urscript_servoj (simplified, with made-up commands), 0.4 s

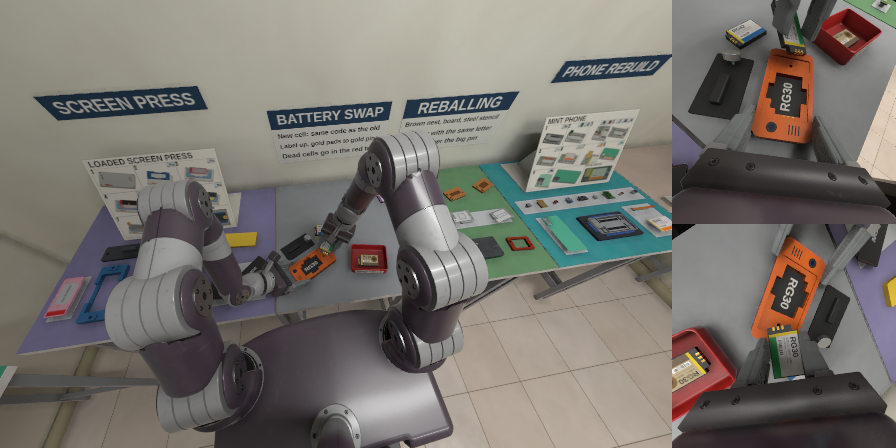R joints -6 19 34 104 48 30 -10, 400 -72 66, 1 38 -93, 47 82 34, 42. L joints 2 33 39 125 -53 -59 161, 339 42 22, 35 -68 -64, -89 -45 0, 77. Torso joints 685. Base. Camera 13 -16 731, 57 -12 -81, -21 -98 0
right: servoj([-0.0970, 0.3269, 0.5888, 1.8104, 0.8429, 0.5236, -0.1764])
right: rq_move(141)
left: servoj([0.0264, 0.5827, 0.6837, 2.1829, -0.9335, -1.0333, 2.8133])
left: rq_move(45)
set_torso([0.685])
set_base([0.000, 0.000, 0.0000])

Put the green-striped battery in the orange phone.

right: servoj([-0.1410, 0.3883, 0.5437, 1.8162, 0.9086, 0.6263, 0.0873])
right: rq_move(164)
left: servoj([0.0280, 0.5876, 0.6860, 2.1783, -0.9345, -1.0394, 2.8117])
left: rq_move(73)
